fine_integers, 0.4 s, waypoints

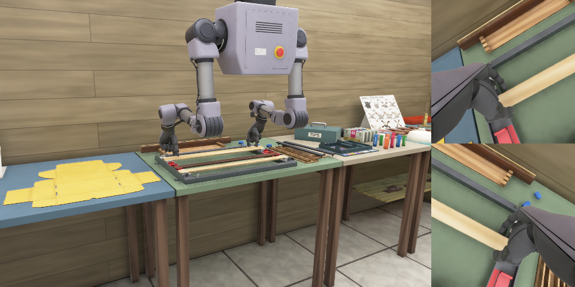R 332 -234 54, -34 18 -92, 94 0 -34, 25, tips 15 18 124, 23 74 126, 5 43 74, -11 40 66, -27 37 59. L 334 229 55, -34 -17 -93, -94 1 34, 26, tips 15 -18 124, 23 -75 125, 5 -43 74, -11 -40 65, -27 -37 60. Base. Camera -1124 770 462, 86 -45 -22, -46 -89 0
33168,-23383,5424,-19876,-19213,1707,2549,1468,1825,12414,2292,7407,12550,500,4342,7404,-1128,3981,6607,-2697,3726,5924,33382,22879,5498,19769,-19425,-1795,2602,1471,-1807,12409,2301,-7484,12495,500,-4334,7369,-1134,-4037,6546,-2699,-3735,5961,0,0,0

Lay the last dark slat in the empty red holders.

32061,-23406,5489,-19865,-19198,1719,2550,1479,1866,12414,2298,7413,12548,500,4366,7386,-1135,4000,6585,-2728,3726,5885,32330,22927,5572,19761,-19409,-1809,2606,1482,-1795,12411,2312,-7506,12492,500,-4324,7338,-1151,-4035,6554,-2731,-3746,5908,-11,7,-1
